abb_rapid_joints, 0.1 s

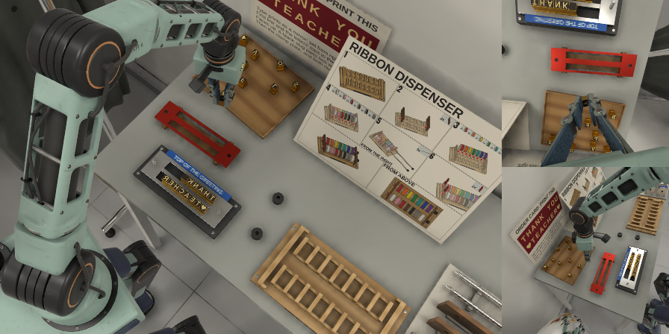R joints -34 37 -13 97 11 46 -20, 505 218 95, 1 1 -100, -60 80 0, 14. Torso joints 364. Camera 171 -299 1129, 25 30 -92, 81 -59 3
MoveAbsJ [-34.1,36.8,-12.9,97.1,10.8,46.3,-20.4], vmax, fine, tool0;
g_MoveTo 14.1;
Set_torso [364.3];

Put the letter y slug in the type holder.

MoveAbsJ [-40.2,32.2,-19.5,106.8,14.9,43.3,2.9], vmax, fine, tool0;
g_MoveTo 8.3;
